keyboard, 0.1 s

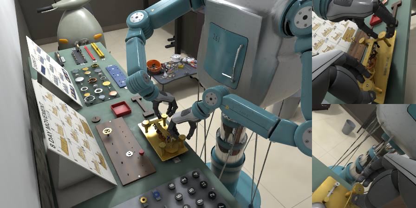R 9 634 796, 0 100 1, 91 0 42, 26, tips 16 26 124, 24 67 125, 7 68 125. L 73 635 670, 0 100 -1, 96 -1 -26, 27, tips 14 -26 124, 24 -68 125, 6 -67 124. Base. Camera 717, -2 59 81, 100 4 0

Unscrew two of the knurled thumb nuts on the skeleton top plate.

R> r1 e11 z2 L> e11
